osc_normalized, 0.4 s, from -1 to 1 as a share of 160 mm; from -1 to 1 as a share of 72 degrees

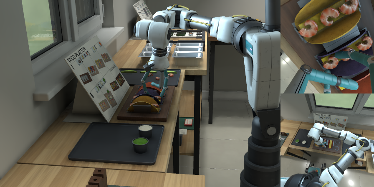R 412 -180 49, 7 -16 -98, 40 -90 17, 58, tips 0 53 154, 20 13 199, -26 15 201. Camera 385 1229 614, 6 -93 -36, -100 -5 -4

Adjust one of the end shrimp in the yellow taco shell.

[-0.003, 0.003, 0.096, 0.000, 0.000, 0.000, 0.32, 0.000, 0.000, 0.000, 0.002, -0.011, -0.001, 0.004, 0.001, -0.006]
